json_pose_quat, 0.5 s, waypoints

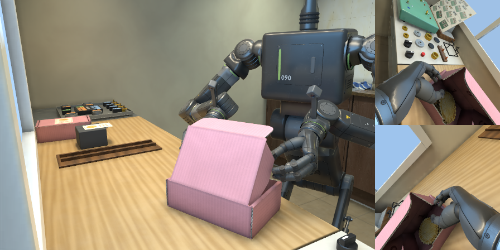R 515 -97 958, 67 66 -34, 59 -75 -29, 29, tips 15 25 124, 23 69 125, 7 70 125, -10 41 66, -21 40 59. L 509 112 958, 70 -62 -34, -56 -78 28, 28, tips 15 -25 124, 24 -69 125, 6 -68 125, -10 -41 64, -22 -40 57. Base. Camera 1127 376 1223, -74 -62 -24, -64 77 -3
{"right": {"position": [0.515, -0.097, 0.958], "rotation": [0.297, -0.796, -0.188, -0.493], "gripper": 0.029, "thumb": [0.015, 0.025, 0.124], "index": [0.023, 0.069, 0.125], "middle": [0.007, 0.070, 0.125], "ring": [-0.010, 0.041, 0.066], "little": [-0.021, 0.040, 0.059]}, "left": {"position": [0.509, 0.112, 0.958], "rotation": [0.283, 0.800, -0.170, 0.501], "gripper": 0.028, "thumb": [0.015, -0.025, 0.124], "index": [0.024, -0.069, 0.125], "middle": [0.006, -0.068, 0.125], "ring": [-0.010, -0.041, 0.064], "little": [-0.022, -0.040, 0.057]}, "base": [0.000, 0.000, 0.000]}

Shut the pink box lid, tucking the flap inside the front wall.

{"right": {"position": [0.493, -0.140, 0.971], "rotation": [0.301, -0.826, -0.188, -0.439], "gripper": 0.032, "thumb": [0.015, 0.024, 0.125], "index": [0.023, 0.070, 0.125], "middle": [0.007, 0.071, 0.125], "little": [-0.021, 0.039, 0.060]}, "left": {"position": [0.486, 0.154, 0.970], "rotation": [0.290, 0.830, -0.169, 0.446], "gripper": 0.031, "thumb": [0.015, -0.024, 0.124], "index": [0.023, -0.070, 0.125], "middle": [0.006, -0.070, 0.125], "ring": [-0.010, -0.040, 0.066], "little": [-0.021, -0.039, 0.060]}}
